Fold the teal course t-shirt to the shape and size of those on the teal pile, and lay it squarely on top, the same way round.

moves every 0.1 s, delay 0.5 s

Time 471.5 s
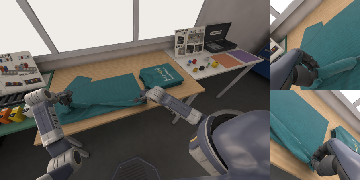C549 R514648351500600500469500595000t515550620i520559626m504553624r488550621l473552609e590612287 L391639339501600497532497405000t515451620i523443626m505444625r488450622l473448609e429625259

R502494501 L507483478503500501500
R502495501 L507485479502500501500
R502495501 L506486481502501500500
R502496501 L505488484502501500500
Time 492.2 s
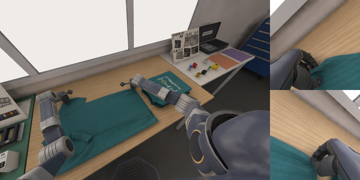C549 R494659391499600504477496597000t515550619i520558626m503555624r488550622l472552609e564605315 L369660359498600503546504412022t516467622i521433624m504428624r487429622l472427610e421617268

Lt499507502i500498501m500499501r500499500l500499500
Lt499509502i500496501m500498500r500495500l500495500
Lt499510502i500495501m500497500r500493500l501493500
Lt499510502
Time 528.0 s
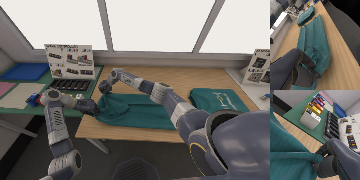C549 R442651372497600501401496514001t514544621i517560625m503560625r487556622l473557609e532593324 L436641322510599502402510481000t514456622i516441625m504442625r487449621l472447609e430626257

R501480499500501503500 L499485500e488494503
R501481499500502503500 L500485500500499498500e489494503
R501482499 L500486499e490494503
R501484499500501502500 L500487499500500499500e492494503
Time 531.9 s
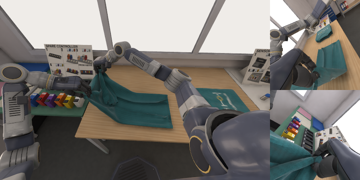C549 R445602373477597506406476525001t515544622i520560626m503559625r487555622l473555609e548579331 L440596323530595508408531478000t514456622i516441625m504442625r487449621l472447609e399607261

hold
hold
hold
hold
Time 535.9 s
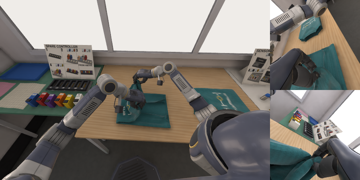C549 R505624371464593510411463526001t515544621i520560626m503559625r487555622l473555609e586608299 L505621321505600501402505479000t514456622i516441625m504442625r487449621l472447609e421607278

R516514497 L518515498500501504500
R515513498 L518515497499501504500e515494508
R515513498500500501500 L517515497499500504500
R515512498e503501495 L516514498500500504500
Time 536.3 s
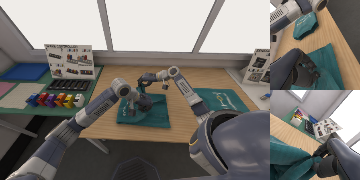C549 R513631371463592510411462526001t515544621i520560626m503559625r487555622l473555609e586611294 L514629320497600499402497480000t514456622i516441625m504442625r487449621l472447609e428606282

R514512498 L516514497500501504500
R513511498 L515512498500501503500
R512510497 L514511498499500503500
R511509498500500500500 L513511498499500503500
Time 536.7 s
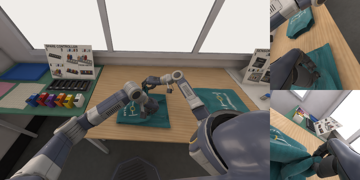C549 R520638370463592511411461525001t515544621i520560626m503559625r487555622l473555609e586614289 L522636319490599498402490481000t514456622i516442625m504442625r487449621l472447609e435604285

R511510498 L512511498500501503500
R510509498 L511510498500501503500
R510508498 L511509498500500502500
R509507498 L510508498500500502500
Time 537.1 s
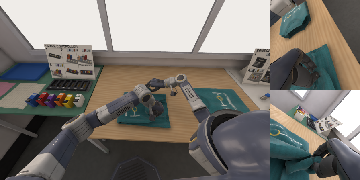C549 R526643370462592511412460525001t515544621i520560626m503559625r487555622l473555609e587615286 L528642319484599497403484482000t514456622i516442625m504442625r487449621l472447609e442603287

R507506498500500501500 L508507498500500502500
R504503499 L505504498
hold
hold
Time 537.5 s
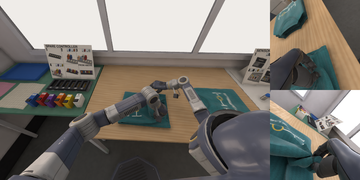C549 R531648369461592511412460525001t515544621i520560626m503559625r487555622l473555609e587616285 L534647319479598496404478483000t514456622i516442625m504442625r487449621l472447609e449601288

hold
hold
hold
R499499499
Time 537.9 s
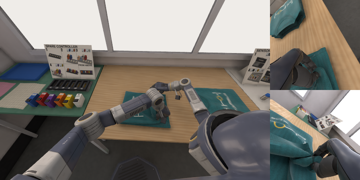C549 R535651369460591511412459525001t515544621i520560626m503559625r487555622l473555609e586617284 L537651318476597496405476483000t514456622i516442625m504442625r487449621l472447609e453600288

L498499499
hold
L499500498
hold
L500499499
R500496499 L500496499500500501500
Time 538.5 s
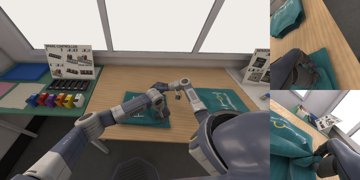C549 R535651369461591511412459525001t515544621i520560626m503559625r487555622l473555609e586616284 L538651318476597496404476483000t514456622i516442625m504442625r487449621l472447609e453601288

R500493499501500500500 L500494498
R501492499 L501492498
R501491499 L501491499
R500489499 L502490499500500501500
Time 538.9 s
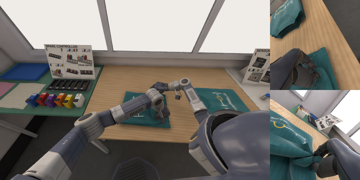C549 R534651369461591511412459525001t515544621i520560626m503559625r487555622l473555609e586616284 L537651318476597496404476483000t514456622i516442625m504442625r487449621l472447609e453601288

R500489499500500501500 L502489498
R501488499e505495502 L501488498499500501500
R501487499 L501488498
R501487499 L502487498500500501500
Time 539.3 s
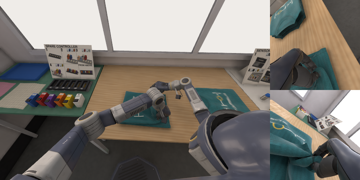C549 R535649369461591511412459525001t515544621i520560626m503559625r487555622l473555609e587616284 L538649318475597496405475483000t514456622i516442625m504442625r487449621l472447609e454600288

R501488498500500501500 L503488498500500501500
R504496498 L505496498500500502500
R507505499 L507506498500500503500
R508511499 L509511499500500503500
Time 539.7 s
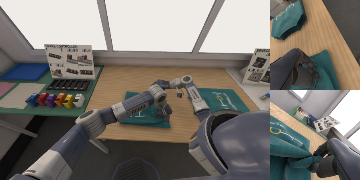C549 R535644369460591511413458525001t515544621i520560626m503559625r487555622l473555609e588615285 L538644318474596495405474483000t514456622i516442625m504442625r487449621l472447609e455597289

R508512498 L509512499500500503500
R508511498501500501500 L509511498500500502500
R507510498 L508511497500500502500
R507510498 L507510497499500502500
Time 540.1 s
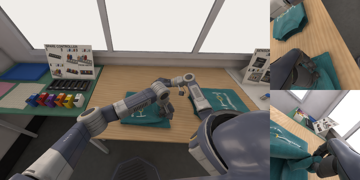C549 R536640369459591511413458525001t515544621i520560626m503559625r487555622l473555609e589614285 L540640318472596495406472483000t514456622i516442625m504442625r487449621l472447609e458595290

R507509498 L507509498499500502500
R506508499 L507509498500500502500
R505507499 L506508498
R504507498 L505506499500500501500
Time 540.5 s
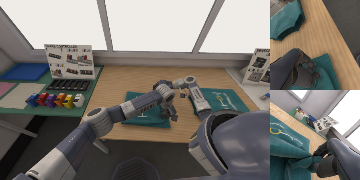C549 R540646369458590512413457525001t515544621i520560626m503559625r487555622l473555609e588615284 L544646317468595495407467483000t514456622i516442625m504442625r487449621l472447609e464594289

R504505498 L504505498500500501500
R502502499 L502502498
R500500499
hold
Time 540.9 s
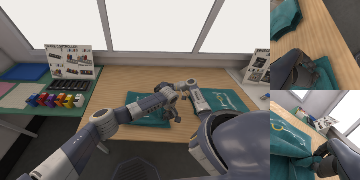C549 R543650369458590512413456524001t515544621i520560626m503559626r487555622l473555609e588616283 L547650317464593493408464484000t514457622i516442625m504442625r487449621l472447609e470593288

hold
L500500499
R500499499m501489495
R501499499500500499500t504525487i500480492m501490495l500501500 L501499499500500499500t505473486i504521492m501509496r500499501l500499500
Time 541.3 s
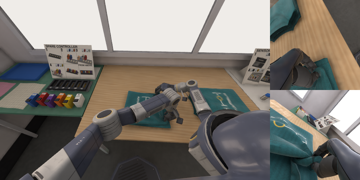C549 R545653369458590512413456524001t515544621i520560626m503560626r487555622l473555609e587616283 L549653317463593493409463484000t514457622i516442625m504442625r487449621l472447609e473592287

R502499499499500496500t501509496i500489496m501495497r501502499l500504500e505494502 L501499499501500497500t503488495i504513495m500505498r500496501l500496500e496499502
R502499498498500494500t500493502i501498499m501500499r501505499l500507500e507493502 L501500498501500496500t500506501i502500499m500499500r500492500l500495500
R502499498498500493500t499490503i500499500m501500500 L502500498501500495500t498506502i496499500m500502500r500495500l500495500
R502500499499500494500t499485503i501504500m500504500r500508500l500507500 L503500498501500495500t499514502i498493500m500495500r500491500l500493500
R503500499499500494500t499490501i500503500m500502500r500503500l500502500 L502500498501500496500t500509501i499497500m500498500r500498500l500496500
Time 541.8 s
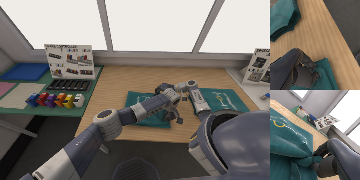C549 R545653369458590512413457524001t515544621i520560626m503560626r487555622l473555609e587616283 L549653317463593494409463484000t514457622i516442625m504442625r487449621l472447609e473592286

R502500498498500494500t500490500i500507500m499506500r500507500l500506500 L502501499501500496500t500510500i499492500m500492500r500492500l500492500
R502499498498500494500t501500500i500501500m500501500r500501500l500501500 L502500499501500495500t500501500i500499500m500499500r500499500l500497500
R502499498499500494500t500496500i500506500m500507500r500507500l500507500 L502500499501500495500t500506500i500493500m500492500r500492500l500491500
R502500498499500493500t500498500m500505500 L502500499501500495500t500504500
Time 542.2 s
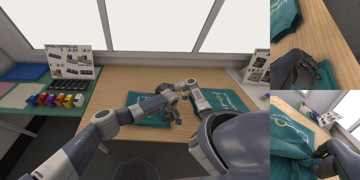C549 R546653368466594509410465525008t515536624i521559625m505560625r488559621l472562609e590614284 L551653317469595495406469483006t515462624i522442625m504442626r487442622l472441609e471593287

R507500497498500494500r500504500l500505500 L505500499501500496500
R512499496499500496500 L509500500501500496500
R516500496499500497500 L512500500500500496500
R517500495499500496500 L513500500500500496500
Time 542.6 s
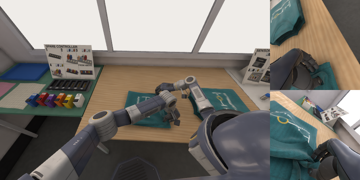C549 R548653368475596507407474526022t515527625i521565625m504564625r488565621l472566609e591612285 L552653317476597496404476483021t515471624i521436625m504436626r487436622l472434609e468596287

R518499495499500496500 L512500501501500496500
R517499495499500496500 L511500501501500496500
R516500496499500496500e507493499 L512499501501500496500
R516500495499500496500e507493499 L512499501501500496500
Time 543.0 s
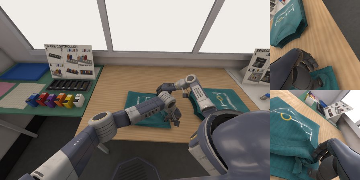C549 R552654367482598505405481527029t515525625i521569625m504569625r488570621l472572609e593611285 L556654317482598497403482483030t515475624i521431625m504430625r487431622l472428609e468597286

R517500495499500496500e506494499 L512500501501500496500
R517500495499500497500 L512500501501499496500
R517500495499500497500 L512500500501500496500
R516499496499500496500t500499500i500501500m500501500r500501500l500501500 L511500501501500496500t500501500i500499500r500499500l500499500
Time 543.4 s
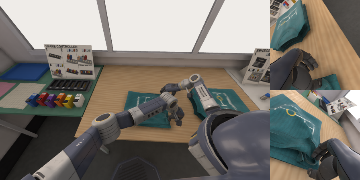C549 R560654365488599503405488527029t515525625i521569625m504569625r488570621l472572609e595609284 L562654318488599497402487483030t515476624i521431625m504430625r487430622l472428609e471597285

R511493497499500496500 L508494500501499497500
R504486499 L503486499t500502500i500499500m500499500r500498500l500499500
R500481500500500499500t500499500i500501500m500501500r500501500l500501500 L499481499501499499500i500499500
R499480500500500499500t500498500i500501500r500501500l500501500 L498480499i500499500m500498500l500499500
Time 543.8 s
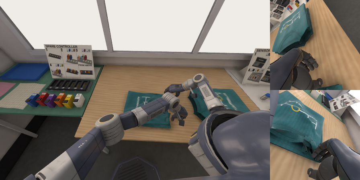C549 R567655364493600502404492527029t515525625i521569625m504569625r488570621l472572609e598606283 L567654319493600498402492482030t515476624i521431625m504430625r487430622l472428609e475596284

R500480500500500499500i500502500m500501500r500501500l500502500 L499480499500499499500i500499500
R500480500500500499500m500501500r500501500 L499481498500499498500t500501500i500499500r500499500l500498500
R500480500t500499500m500501500r500501500e506488505 L499481498i500499500m500499500e495493506
R499481500500500499500m500501500r500501500 L499481498500499499500
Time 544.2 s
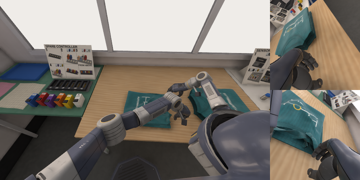C549 R572651363497600501404497527031t515524624i521570625m504570625r488571622l472572609e599604283 L571651320497600499402497482032t515477624i521430625m504430625r487429622l472427609e477595283

R500486500 L499486499
hold
hold
hold
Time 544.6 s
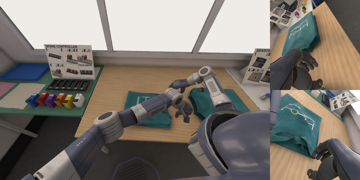C549 R573642364499600500404499527034t514522624i521572625m504572625r488572622l472574609e601601284 L571643320499600500402499480034t515478624i521429625m504428626r487428622l472426609e474594285

hold
hold
R489499496t501501500i500499500m500498500r500499500l500499500 L494499498501497500500
R479500493500499500500t501503500i500497500m500497500r500497500l500497500 L489498497500495500500
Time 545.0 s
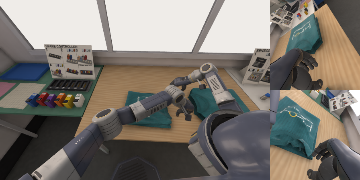C549 R573638364500600501404499527035t514522624i521572625m504572625r488573622l472574609e603598285 L571638320500600500402500479035t514478624i521428625m504428626r487428622l472425609e473592287

R476500492t501507499m500499500 L487498497500495500500
R476500492t500503500i500497500m500497500r500497500l500497500 L486499497500494500500
R476500492500499500500t500505499i500497500r500498500 L485499497500493500500
R477500492t501511497i500493498m500496499r500497500l500497500e498503500 L485499497500493500500t501501500i500499500r500499500
R477500492t500501500i500499500m500499500 L484499497500493500500
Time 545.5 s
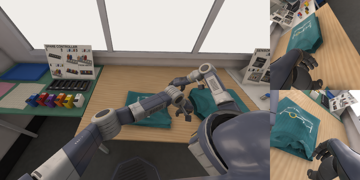C549 R570638363499600500404499527034t515522624i521571625m504571625r488572622l472574609e602599284 L569638319500600500403500476035t514478624i521428625m504428626r487428622l472425609e472592287

R477500492500499500500t500507498i500496499m500498499r500496500l501496500 L483499497500492500500
R476500492t499496502i500500501m500498501 L482498497500492500500
R476500492t500503500i500498500m500499500r500497500l500497500 L480498496500492501500
R476500492t501513496i499493498m500496499r500498500l500498500 L480498496500491500500
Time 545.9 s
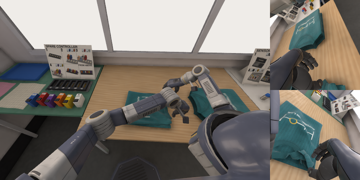C549 R560639360500600500403500526025t515528624i521567625m504568625r488569622l472571609e601602283 L563638319500600500405500467035t514478624i521428625m504428626r487427622l472425609e465596288

R478501492500499500500t500499500i499500500m500499500 L480499496500490500500
R484507494t500503499i500498499m500498499r500499500e497503501 L479499496500490500500e484505498
R490512497t499492503i501502502m500499501l500499500 L478499496500490501500
R493515499t500499501i501501500m500500501 L477498497500490501500
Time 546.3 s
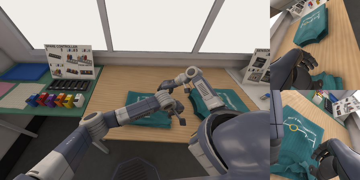C549 R550639357500600500403500525018t515532623i521564625m504566625r488565622l473567609e600604283 L556637318500600500410500456037t515479624i521427625m504428626r487427622l472425609e458599288

R494516499t501508498i500496499m500498500 L477498496500490500500
R493515498t500501500i500499500m500499500 L476498496500489500500
R493515497t500505499i500497500m500498499r500499500 L475499496500489501500m500499500l500499500
R493515498t499494502i500504501m500500501 L475499496500489501500
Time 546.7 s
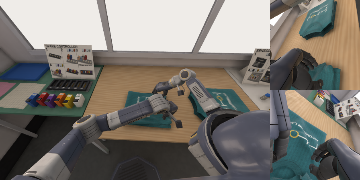C549 R542641355500600500403500524011t515536622i521561624m504564624r488563622l473565609e598606284 L547637317500600500418500443037t515479624i521427625m504428626r487427622l472425609e451603286

R495514498t499494502i500501501m500499501 L475498495500489500500
R503509499 L475498495500488500500t500501500
R512503500m500499500 L474499496500488501500
R516501501 L474499496500488501500e487506492
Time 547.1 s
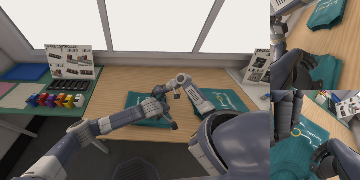C549 R539649355500600500403500524008t516538622i521560624m504562625r488563622l472564609e595609283 L537636316500600500428500430037t515479624i521427625m504428626r487427622l472425609e444607284

R517501501 L474498496500488500500
R517501500e506495498 L474498496500488500500
R516501500 L474499496499489501500
R516501501 L474499496500489501500
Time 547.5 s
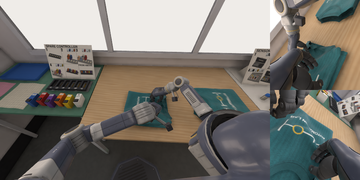C549 R539654355500600500403500524014t515533624i521561626m504561626r488562622l472564609e594612282 L526636314500600500442500419037t515479624i521427625m504427626r487427622l472425609e438612279

R516501501 L474498495500488500500
R516500500 L474498495500488500500
R516500500 L475499496500489501500i500499500r500499500l500499500e491504491
R516501501 L475499496500489501500
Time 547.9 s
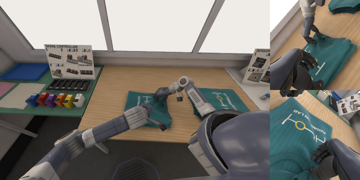C549 R547655356500600500403500524014t514532625i521561626m504561626r488562622l472564609e595611280 L514635313500600500458500409038t515480624i521427625m504427626r487427622l472425609e433615274

R516501501 L475498496500488500500
R516501500 L476498496500489500500
R516500500 L477499496500489501500
R515500500 L477499496500490501500
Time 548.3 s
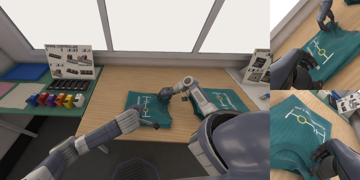C549 R554655356500600500403500524014t515532625i521561626m504561626r488562622l472564609e597610279 L503635312500600500474500403038t515480624i521427625m504427626r487427622l472424609e429619269

R515501500 L478498496500490500500t500501500m500499500
R515500500 L478499496499490500500e494503492
R515500501 L479499497500490500500
R515500501e505494502 L480499497500491500500
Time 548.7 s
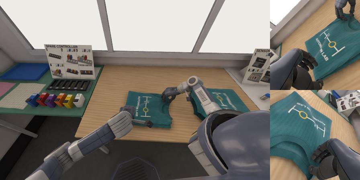C549 R561656357500600500403500524014t515532625i521561626m504561626r488562622l472564609e598609279 L492634311500600500491500400038t515480624i521426625m504427626r487426622l472424609e425622263

R515500500e505493502 L481499496500492501500
R516500500 L481499496500492501500
R515498500t500499500i500501500m500501500r500501500l500501500 L482499497500492500500
R508489500501501501500 L484499497500492500500
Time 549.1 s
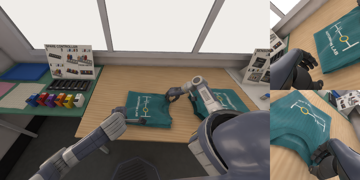C549 R568656357500600500403500524014t515532625i521561626m504561626r488562622l472564609e599608279 L483634310500600500507500400039t515480624i521426625m504426626r487426622l472424609e423624258

R502478500501503502500t500498500i500502500m500502500r500502500l500502500 L484498497500493500500
R500472499501503503500l500501500 L485499497500493500500
R500472500501503503500t501498500i500502500m500502500r500502500l500502500 L486499497500494500500
R500473500500503503500l500501500 L487499497500494501500
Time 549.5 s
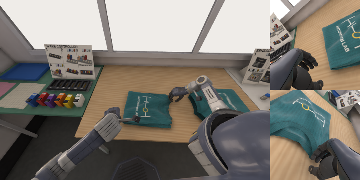C549 R575657358500600500403500524014t515532625i521561626m504561626r488562622l472564609e601605279 L474634309500600500520500402040t515480624i521426625m504426626r487426622l472424609e421625254

R500475500500503503500e506491500 L489499498500495501500
R500484499 L493500498500497500500
hold
hold
